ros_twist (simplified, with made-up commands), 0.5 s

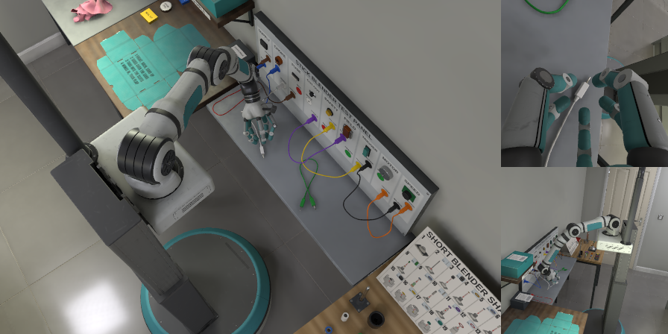R 507 114 61, -30 -61 -73, -75 62 -21, 45, tips 0 -30 147, 29 -9 147, 18 24 147, -18 25 147, -29 -9 147. Base. Camera -69 -649 1692, 25 38 -89, 75 -66 -7

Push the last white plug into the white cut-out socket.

twist: {linear: {x: -0.011, y: -0.011, z: -0.014}, angular: {x: 0.01, y: -0.01, z: 0.00}}
gripper: {position: 0.045}
thumb: {thumb_x: 0.000, thumb_y: 0.000, thumb_z: 0.000}
index: {index_x: 0.000, index_y: 0.000, index_z: 0.000}
middle: {middle_x: 0.000, middle_y: 0.000, middle_z: 0.000}
ring: {ring_x: 0.000, ring_y: 0.000, ring_z: 0.000}
little: {little_x: 0.000, little_y: 0.000, little_z: 0.000}
cmd_vel: {linear: {x: 0.000, y: 0.000}, angular: {z: 0.000}}
